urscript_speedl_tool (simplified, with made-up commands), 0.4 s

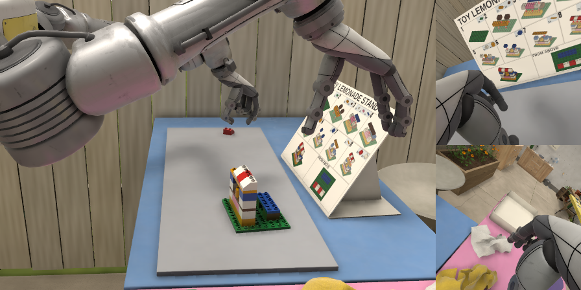R 192 185 617, 0 100 0, 100 0 8, 104, tips 9 -10 133, 25 112 135, 7 113 135, -11 113 131. L 68 361 1189, -9 99 -10, -83 -13 -55, 26, tips 15 -21 122, 17 -80 124, 7 -47 80, -11 -43 71. Base. Camera 538, 1 34 94, 100 -2 0

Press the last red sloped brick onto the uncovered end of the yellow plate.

right: speedl(in_tool([0.000, 0.000, 0.000, 0.00, 0.00, 0.00]), a=5)
right: rq_move(0)
right: set_thumb([0.000, 0.000, 0.000])
right: set_index([0.000, 0.000, 0.000])
right: set_middle([0.000, 0.000, 0.000])
right: set_ring([0.000, 0.000, 0.000])
left: speedl(in_tool([-0.240, -0.155, 0.043, 0.09, 0.02, -0.36]), a=5)
left: rq_move(193)
left: set_thumb([0.000, 0.000, 0.000])
left: set_index([0.000, 0.000, 0.000])
left: set_middle([0.000, 0.000, 0.000])
left: set_ring([0.000, 0.000, 0.000])
set_base([0.000, 0.000, 0.000])
